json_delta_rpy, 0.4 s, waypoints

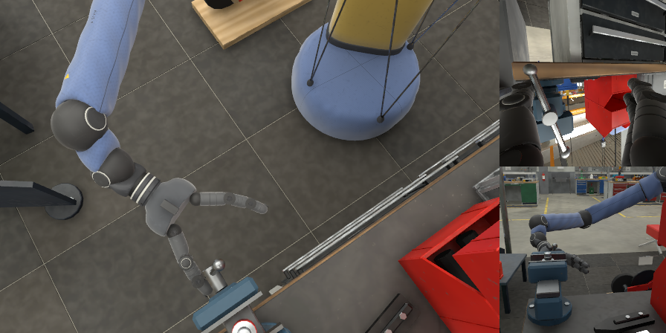R 886 -337 862, 33 90 -27, -92 37 11, 152, tips 0 -94 176, 15 90 178, -15 90 178. Camera 933 -292 1586, -28 -5 -96, -20 98 0

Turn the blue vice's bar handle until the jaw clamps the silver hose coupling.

{"arm": {"position": {"x": -56.7, "y": 58.9, "z": 24.0}, "rotation": {"roll": -0.1, "pitch": 0.3, "yaw": -0.1}, "thumb": {"thumb_x": 0.0, "thumb_y": 1.8, "thumb_z": 1.2}, "index": {"index_x": 0.0, "index_y": -0.1, "index_z": 0.0}, "middle": {"middle_x": 0.0, "middle_y": -0.1, "middle_z": 0.0}}}
